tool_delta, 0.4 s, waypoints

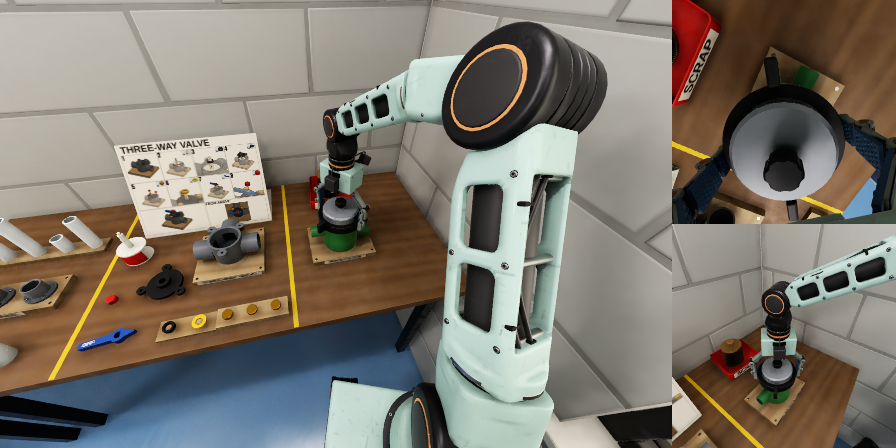R 13 493 513, 0 100 0, 81 0 -59, 131. Camera 613, 0 71 70, 100 0 0

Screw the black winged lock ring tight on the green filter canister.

R501501501500501604488
